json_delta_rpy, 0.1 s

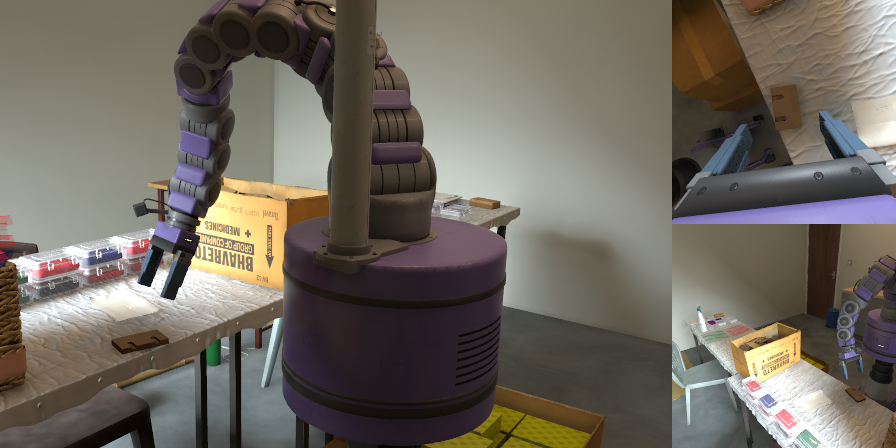R 510 99 114, 5 42 -91, 99 -13 -1, 94. Base. Camera -625 825 555, 66 -72 -23, -73 -68 3

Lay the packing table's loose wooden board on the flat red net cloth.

{"arm": {"position": {"x": 0.7, "y": 1.9, "z": -5.4}, "grip": 0.89}}
